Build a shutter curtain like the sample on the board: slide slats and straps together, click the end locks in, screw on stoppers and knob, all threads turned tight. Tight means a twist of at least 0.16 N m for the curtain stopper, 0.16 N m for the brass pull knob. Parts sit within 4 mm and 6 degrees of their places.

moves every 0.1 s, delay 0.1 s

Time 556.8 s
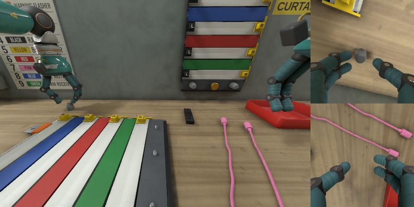C524 R565527293500600500496500600040t500470646i512528647m488528647e627469254 L416545344500600500403500477036t500527646i512474647m488474647e393485273 E500524

L500511500
L499507500
hold
hold
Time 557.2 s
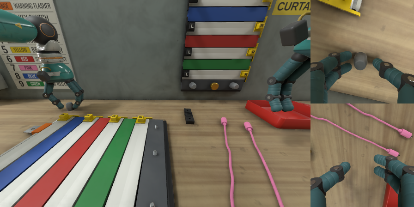C524 R565527293500600500496500600040t500470646i512528647m488528647e627469254 L415548344500600500403500477036t500527646i512474647m488474647e394487273 E500524

hold
hold
hold
L500499500
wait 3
Lt500495500i500505500m500505500
hold
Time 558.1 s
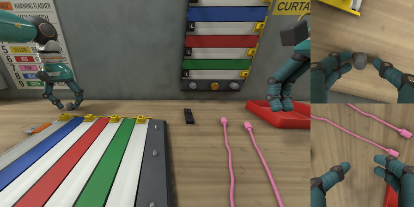C524 R565527293500600500496500600040t500470646i512528647m488528647e627469254 L415547344500600500403500477036t500527646i512474647m488474647e394486273 E500524

Lt500495500i500505500m500505500
Lt500495500i500505500m500505500
Lt500495500i500505500m500505500
Lt500495500i500505500m500505500
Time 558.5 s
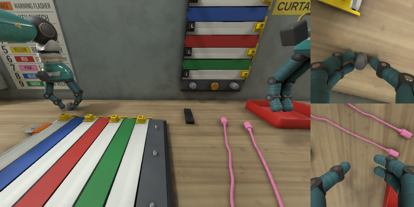C524 R565527293500600500496500600040t500470646i512528647m488528647e627469254 L415547344500600500403500477021t500519646i512481647m488481647e394486273 E500524

Lt500495500i500505500m500505500
Lt500495500i500505500m500505500
Lt500499499i500501499m500501499
Lt500495498i500504498m500503498
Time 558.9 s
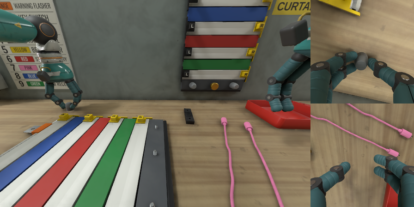C524 R565527293500600500496500600040t500470646i512528647m488528647e627469254 L415547344500600500403500477016t500517646i512484647m488484647e394486273 E500524

Lt500491496i500506497m500506497
Lt500489496i500508498m500508498
Li500508498m500507498
hold
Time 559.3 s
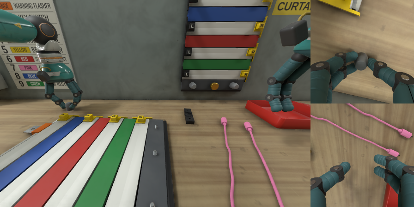C524 R565527293500600500496500600040t500470646i512528647m488528647e627469254 L415547344500600500403500477014t500516645i512484647m488484646e394486273 E500524

Li500508497
hold
hold
L500490500
L501480500
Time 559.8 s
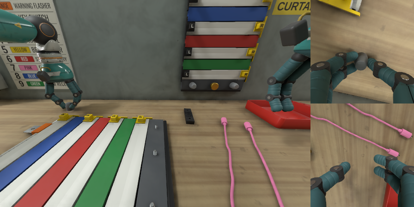C524 R565527293500600499496501600040t500470646i512528647m488528647e627469254 L415544344500600500403500477014t500516645i512485647m488485647e393486273 E500524

L507477497500501500500
L517482493499502500500
L531487489499503500500
L543491486500505500500
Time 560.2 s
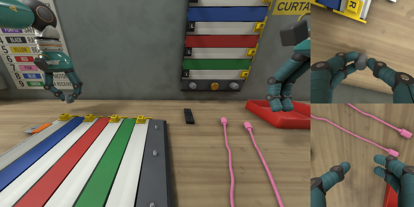C524 R565527293500600500496500600040t500470646i512528647m488528647e627469254 L423538342500600500402500480014t500516645i512485647m488485647e393482274 E500524

L548494483500506500500
L551495482500506500500
L551497482499506500500
L551499482499506500500
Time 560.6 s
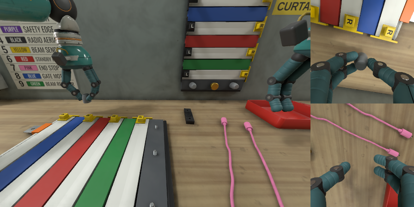C524 R565527293500600500496501600040t500470646i512528647m488528647e627469254 L445536334500600500401500489014t500516645i512485647m488485647e399483277 E500524

L551500482500506500500
L552499481500506500500
L552498482500506499500
L551499482499506499500
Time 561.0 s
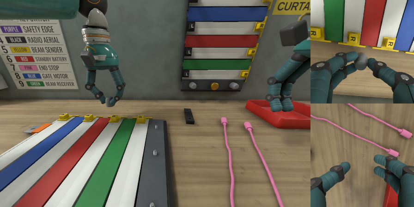C524 R565527293500600500496500600040t500470646i512528647m488528647e627469254 L468535327500600500400500498014t500516645i512485647m488485647e409485282 E500524

L551500482499506500500
L551499482500506500500
L549499483500506499500
L544499484500506499500
